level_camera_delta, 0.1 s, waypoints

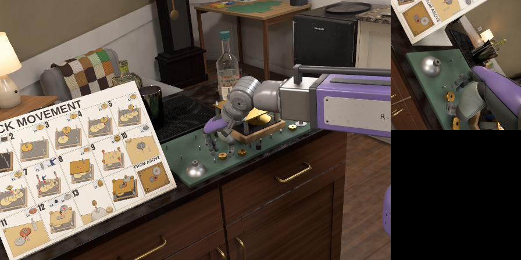R 6 561 967, 13 98 16, -80 1 60, 34, tips 15 23 122, 24 72 123, 6 72 123, -8 32 78, -18 32 70. Base. Camera 599, -5 45 89, 99 12 0

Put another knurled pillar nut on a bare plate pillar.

R500510500500501500499t500500500i500499500m500500500r500500499l500500501 B500499500
